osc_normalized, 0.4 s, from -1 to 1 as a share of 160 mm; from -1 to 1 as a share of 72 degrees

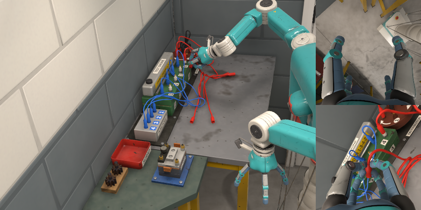R 509 -480 978, 69 -47 -54, -42 35 -84, 15, tips 0 -11 122, 12 0 122, 0 17 122, -15 0 123. L 328 346 985, 0 -1 -100, -1 -100 1, 126, tips 0 73 123, 73 0 123, 0 -73 123, -73 0 123. Base. Camera 528 1243 1881, 8 -83 -55, -100 -4 -9

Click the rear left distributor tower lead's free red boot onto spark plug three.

[0.192, -0.153, 0.136, -0.381, 0.039, 0.141, 1.00, 0.000, 0.000, 0.000, 0.000, 0.000, 0.000, 0.000, 0.000, 0.000, 0.000, 0.000, 0.000, 0.000, 0.000, 0.000, 0.000, 0.000, 0.000, -1.00, 0.000, 0.000, 0.000, 0.000, 0.000, 0.000, 0.000, 0.000, 0.000, 0.000, 0.000, 0.000, 0.000, 0.000, 0.000]
